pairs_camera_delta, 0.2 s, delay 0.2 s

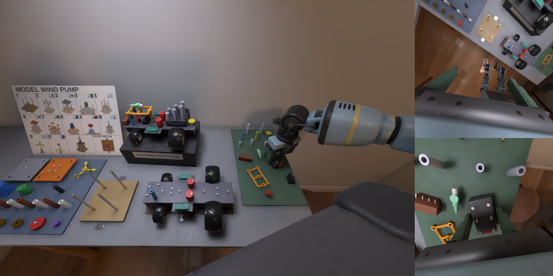R 289 84 631, 1 71 71, 95 -23 22, 53. L -298 -6 108, 0 71 71, 94 -24 24, 110. Base. Head -20 45. Camera 536, 0 -71 -71

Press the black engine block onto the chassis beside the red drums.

R: position x=+0 y=+0 z=+0 grip=-20 | L: position x=+0 y=+0 z=+0 | base forward=+0 left=+0 turn_left=+0.0
